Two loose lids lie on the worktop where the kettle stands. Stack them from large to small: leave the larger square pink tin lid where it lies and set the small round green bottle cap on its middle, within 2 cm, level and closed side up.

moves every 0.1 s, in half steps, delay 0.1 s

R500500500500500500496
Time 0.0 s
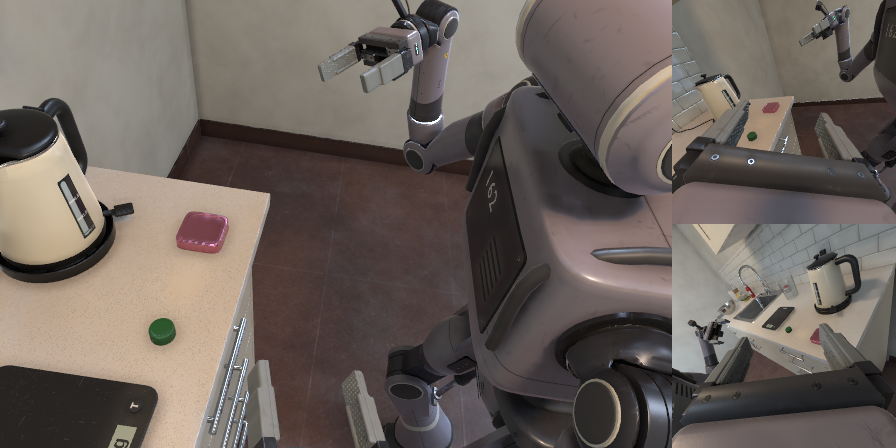C546 R513594421427520434441531575094e566655461 L505611308481507598590541515094e560663259

R494504492504500498500
R486510480510500494493
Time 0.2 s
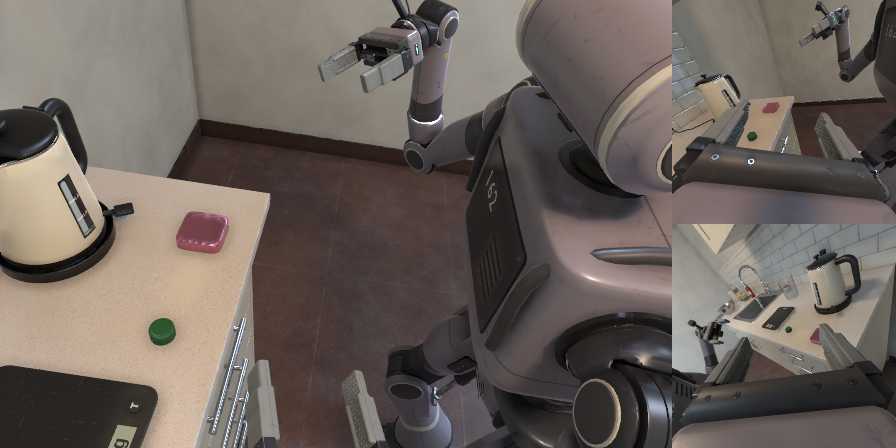C546 R512595420427521435441531575094e566654462 L505611308481507598590541515094e560663259

R473518465518498488500
R463526451524496481497
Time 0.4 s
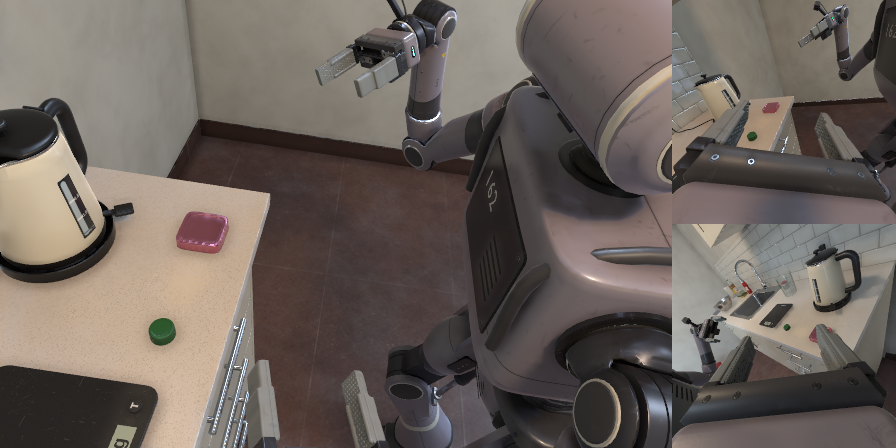C546 R510596417429527436442529576087e564651464 L505611308481507598590541515094e560663259

R457532441528496477500
R455536437530498477496e434444507
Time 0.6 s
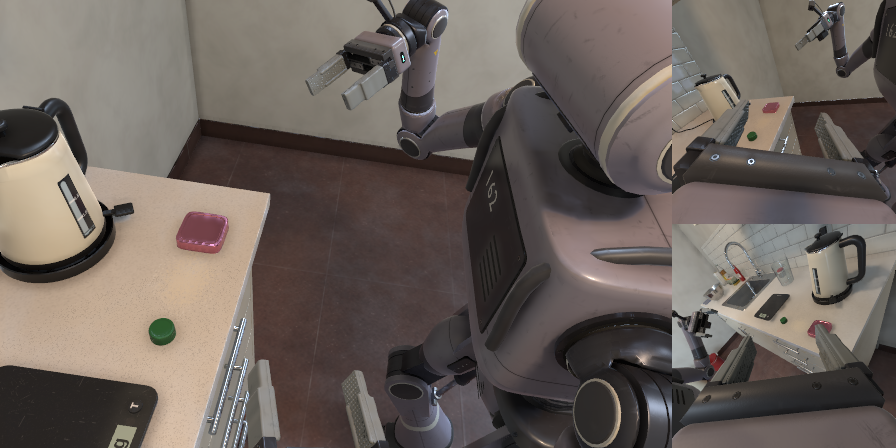C546 R505600411432539438443526578083e559645467 L505611308481507598590541515094e560663259

R455538435530496479500e426448488
R453536433530494479497e421450472
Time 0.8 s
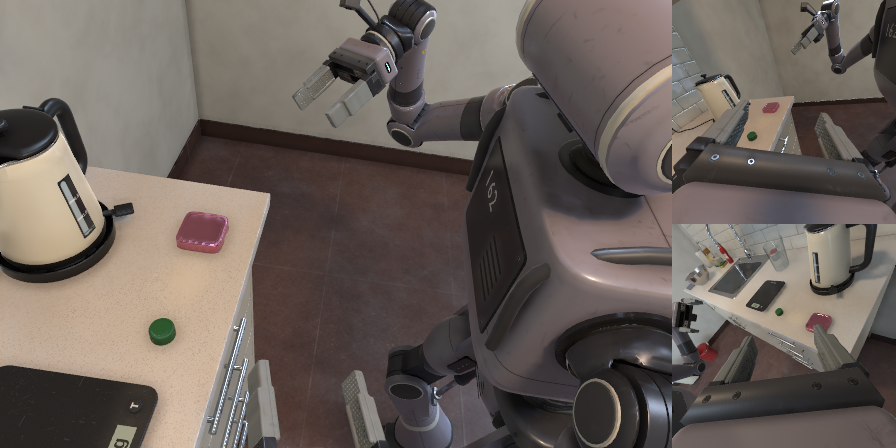C546 R500603404436551442444521580079e551640466 L505611308481507598590541515094e560663259

R450538429530494477500e421446464
R448538427530494479496e429440465
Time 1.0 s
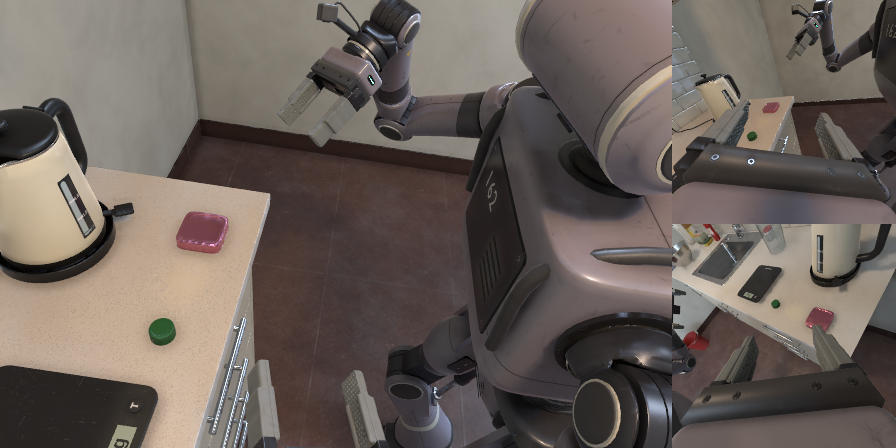C546 R495607397442562447444517581076e543634462 L505611308481507598590541515094e560663259

R446542427528494479500e433446455
R446542427526492481497e439454445
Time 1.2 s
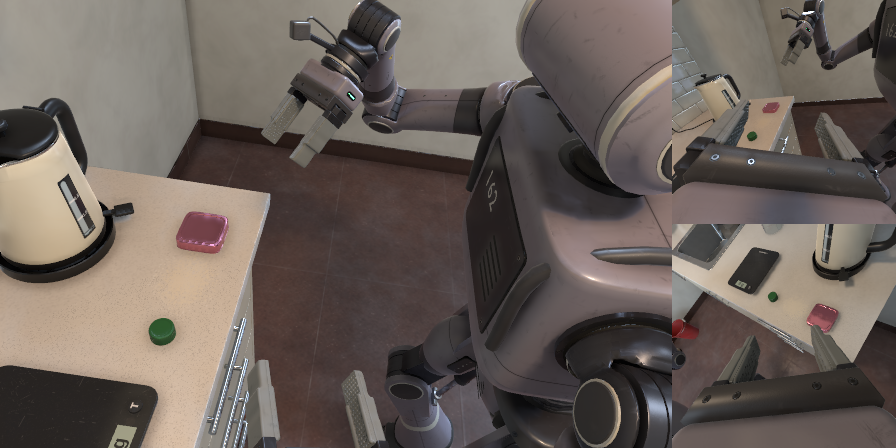C546 R489611389448571452444513582072e536628458 L505611308481507598590541515094e560663259

R446544423526490481500e443458435
R446542425524490483496
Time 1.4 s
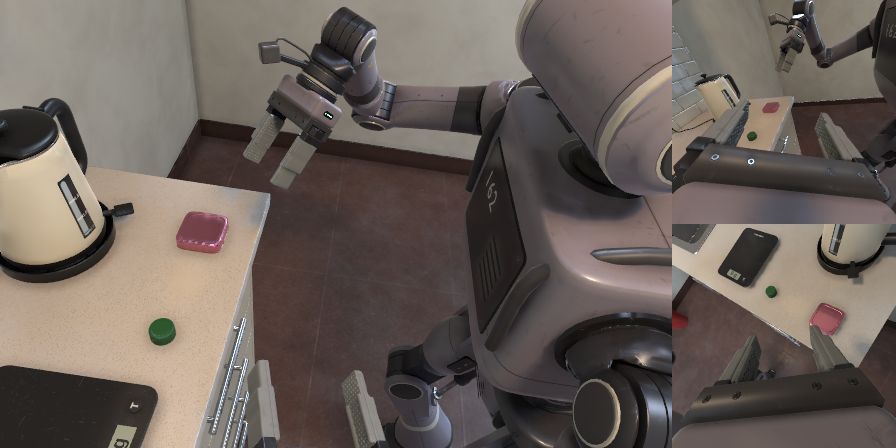C546 R483616382455578458442510581069e530624452 L505611308481507598590541515094e560663259

R446544425522492486500
R446546425520492488497
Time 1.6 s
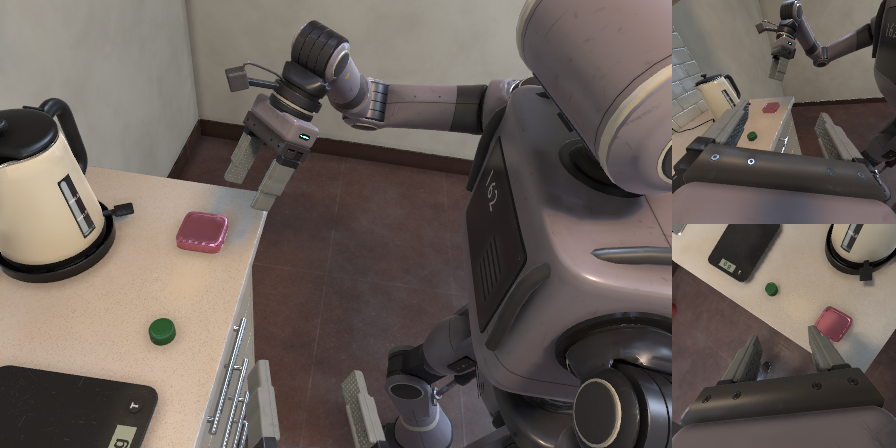C546 R479619376459583462440507580065e527622448 L505611308481507598590541515094e560663259

R446548427518490490500
R446550427516490490500
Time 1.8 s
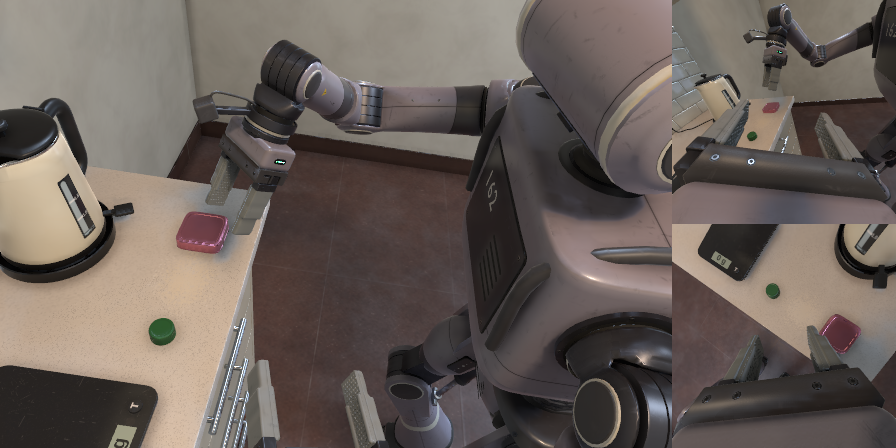C546 R472625367465588468438504578062e522618436 L505611308481507598590541515094e560663259

R446552429512490492500
R448556429510490494500
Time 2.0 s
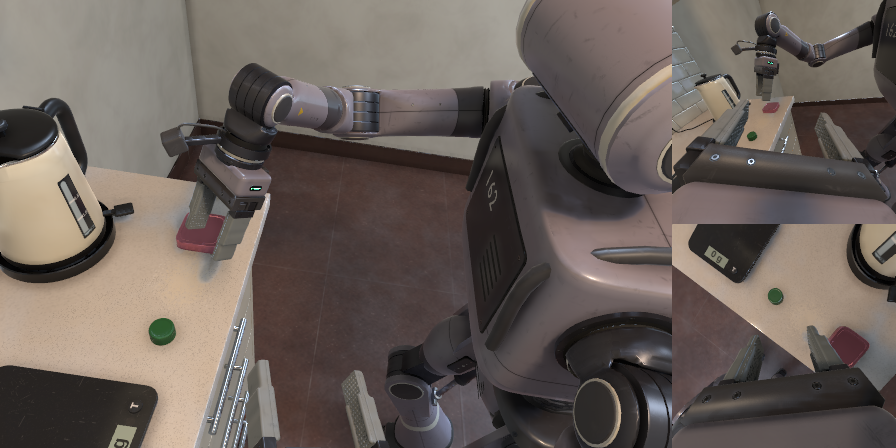C546 R466631359470591472435502576062e520616427 L505611308481507598590541515094e560663259

R453558439506492498500
R461556451504494500500
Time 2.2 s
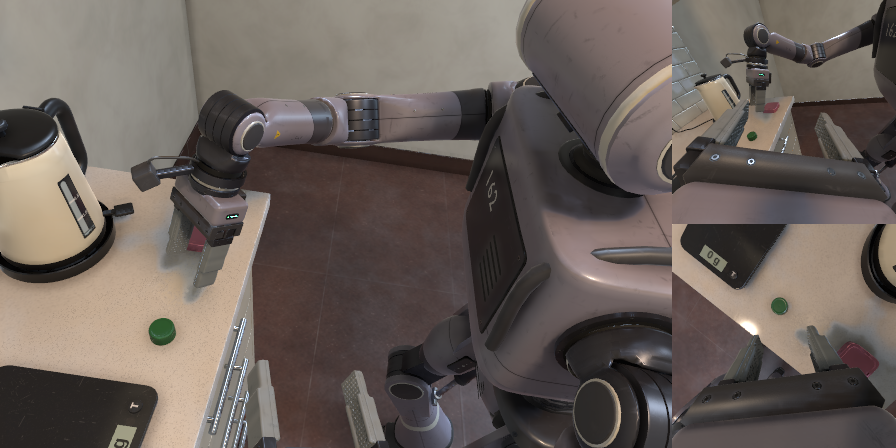C546 R461637353472592474433501574062e519614419 L505611308481507598590541515094e560663259

R473546467
R486534478
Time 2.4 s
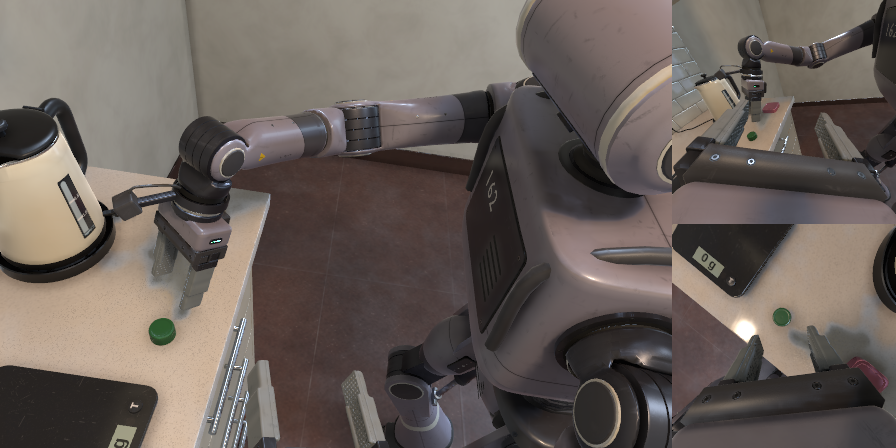C546 R458641350473593474432500573062e519614416 L505611308481507598590541515094e560663259

R492520488
hold
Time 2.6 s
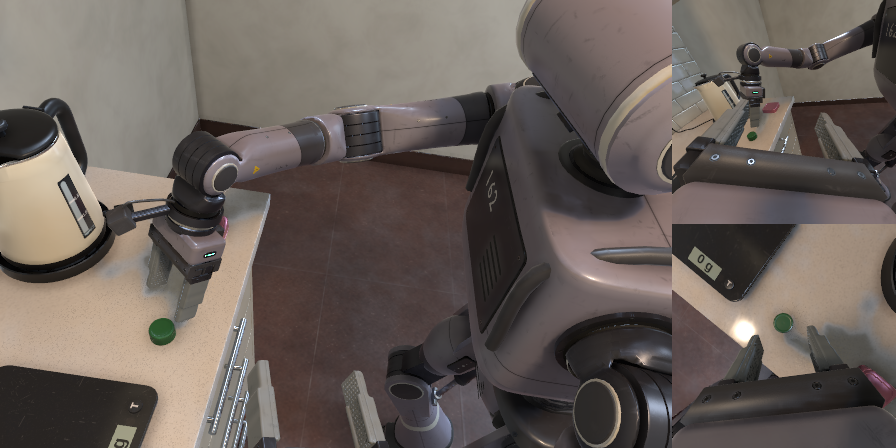C546 R456644348472592474432500573062e519615413 L505611308481507598590541515094e560663259

R500502498
hold
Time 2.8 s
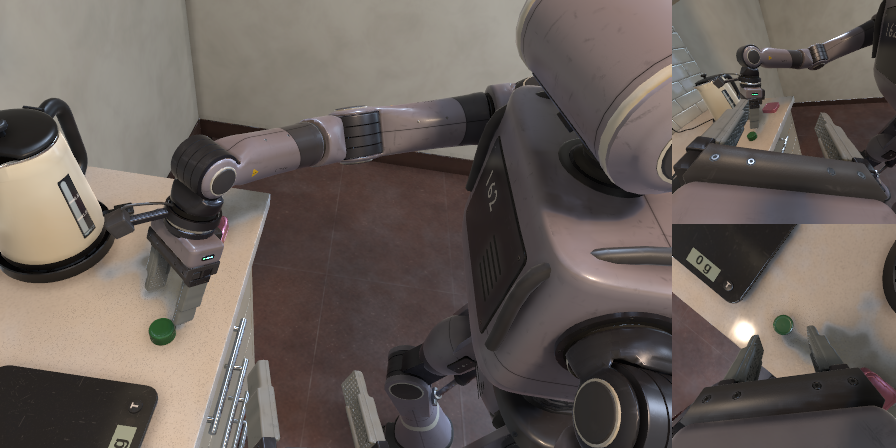C546 R456644348472592474432500573062e519615413 L505611308481507598590541515094e560663259

hold
R496510496
R492526488
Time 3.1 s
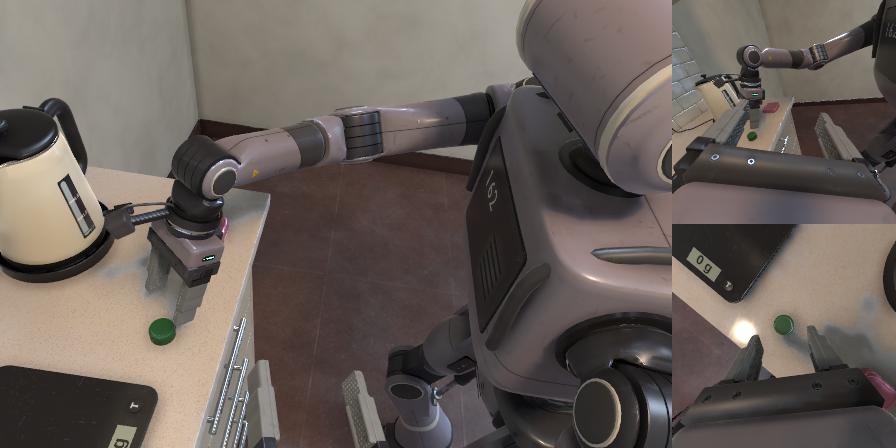C546 R456644348472592474432500573062e519615412 L505611308481507598590541515094e560663259

R488542482
R484552480500500502500
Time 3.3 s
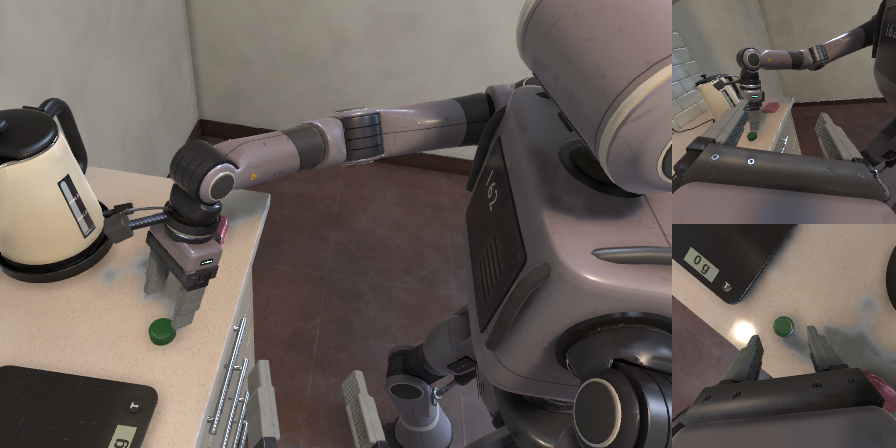C546 R455647347472592474432500573062e519615411 L505611308481507598590541515094e560663259

R484548486
R490536490500500502462
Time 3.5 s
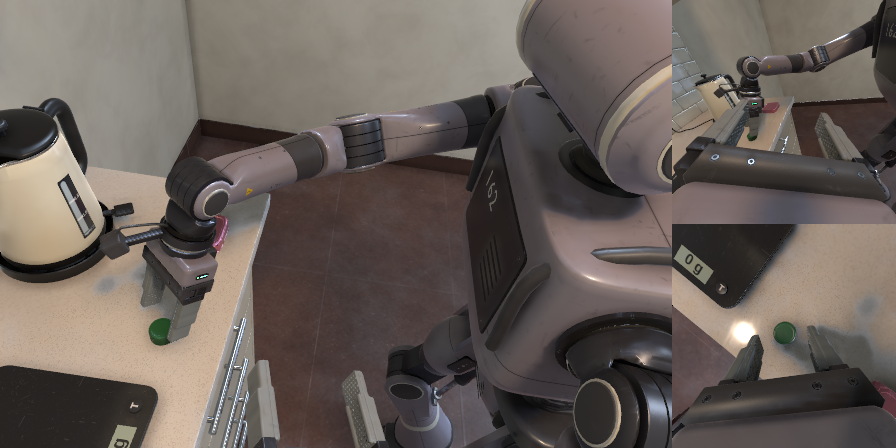C546 R453654344472592474432500573062e520617407 L505611308481507598590541515094e560663259

R494520494
R498508496
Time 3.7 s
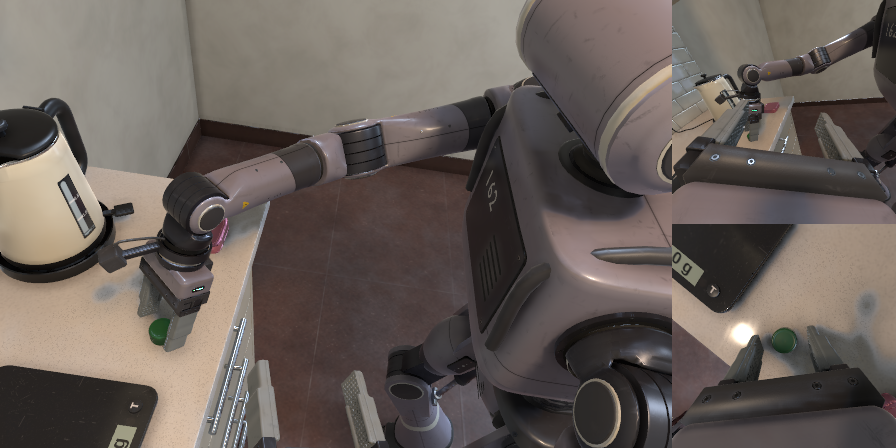C546 R452657343471592474432500573062e521618406 L505611308481507598590541515094e560663259

R498502500
hold
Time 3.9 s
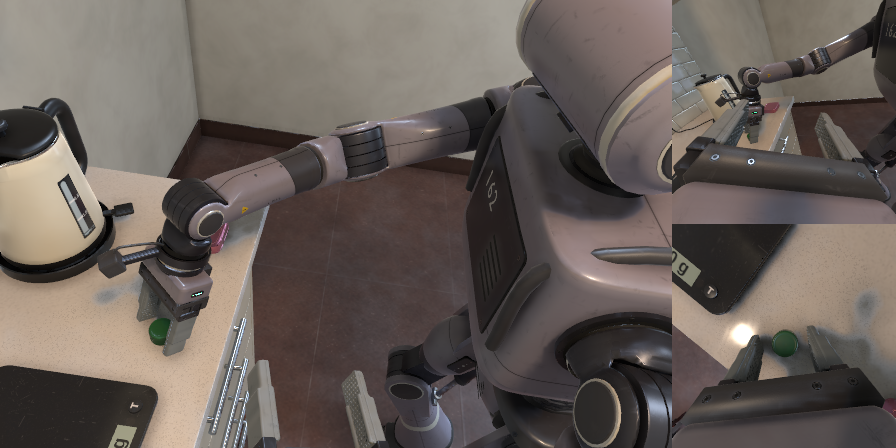C546 R452657343471592474432500573042e521618406 L505611308481507598590541515094e560663259

hold
R500500500
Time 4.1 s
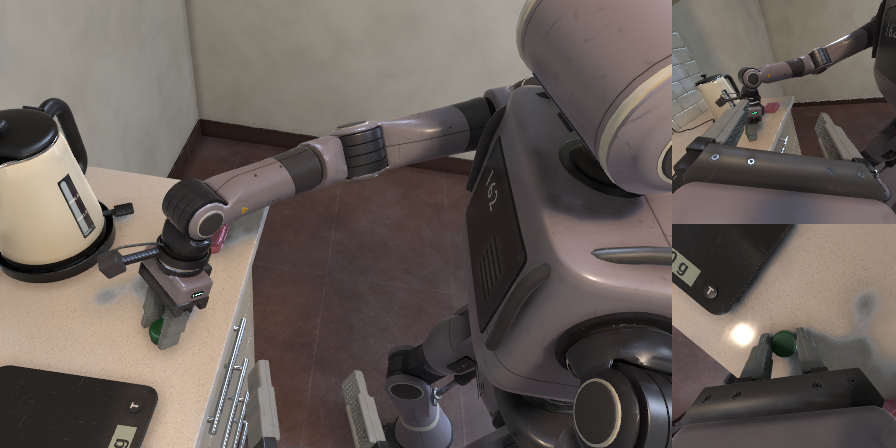C546 R452657343471592474432500573036e521618406 L505611308481507598590541515094e560663259

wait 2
R500482504
R500462512
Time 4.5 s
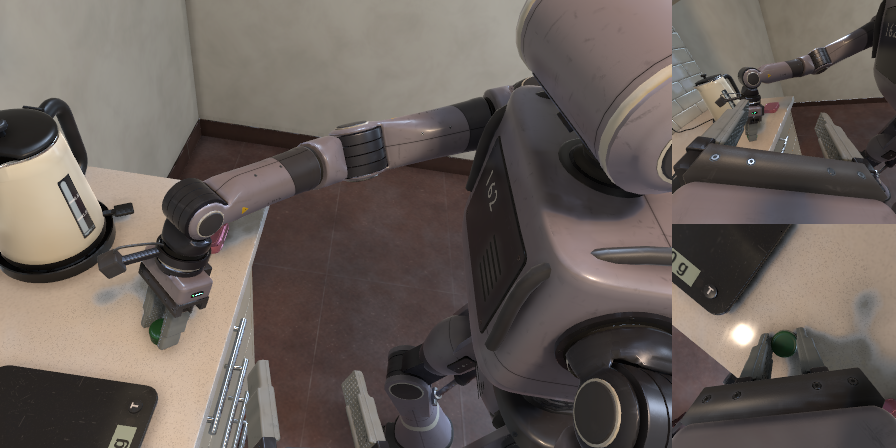C546 R452656343471592474432500573036e520617406 L505611308481507598590541515094e560663259

R503446534500504500500e493492530
R505446558500510498500
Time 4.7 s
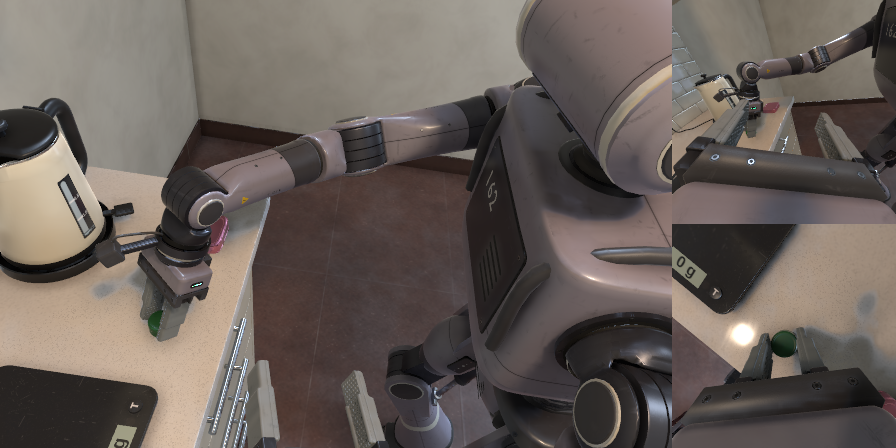C546 R452651346471592474433500574036e520616409 L505611308481507598590541515094e560663259

R506454582500516498500
R508464594500518498500
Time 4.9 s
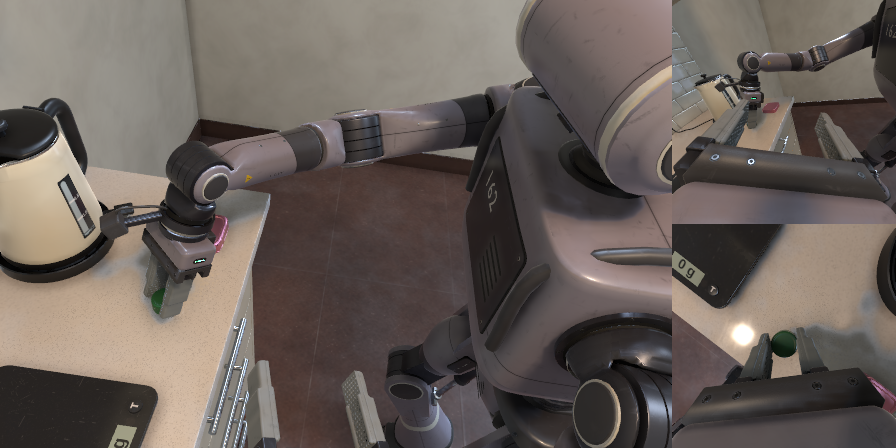C546 R453645354470592475437500578036e519616417 L505611308481507598590541515094e560663259

R510476602500518500500
R510488606500518500500
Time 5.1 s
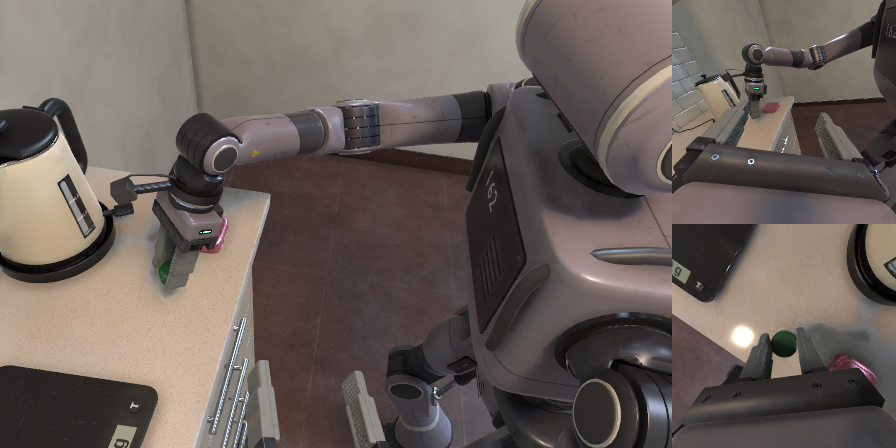C546 R454642365468592477442500582036e520617426 L505611308481507598590541515094e560663259

R510500606500518498500
R510510604502518498500
